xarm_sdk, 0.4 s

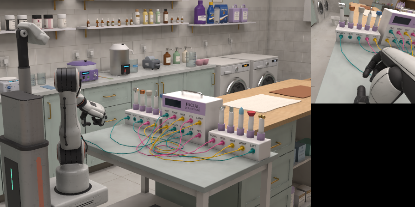R 413 300 85, 18 36 -91, 92 -40 2, 13, tips 25 42 155, 25 91 157, 9 62 105, -14 57 93, -30 55 85. Base. Camera -1011 -1597 746, 69 69 -22, 70 -71 0
arm.set_servo_cartesian([412.8, 300.4, 85.5, 178.5, -23.9, 67.2])
arm.set_gripper_position(82)
arm.move_thumb(24.5, 42.2, 154.6)
arm.move_index(24.9, 91.3, 156.5)
arm.move_middle(8.6, 61.9, 105.0)
arm.move_ring(-13.9, 57.4, 93.4)
arm.move_little(-30.0, 55.4, 84.6)
base.move(0.0, 0.0, 0.0)

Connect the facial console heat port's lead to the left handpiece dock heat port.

arm.set_servo_cartesian([353.5, 356.6, 56.1, 179.6, -25.1, 81.0])
arm.move_thumb(24.5, 42.5, 155.0)
arm.move_index(24.8, 90.9, 156.4)
arm.move_middle(8.3, 62.2, 105.2)
arm.move_ring(-14.0, 57.5, 93.6)
arm.move_little(-30.0, 55.3, 83.8)
base.move(0.1, 0.1, 0.0)
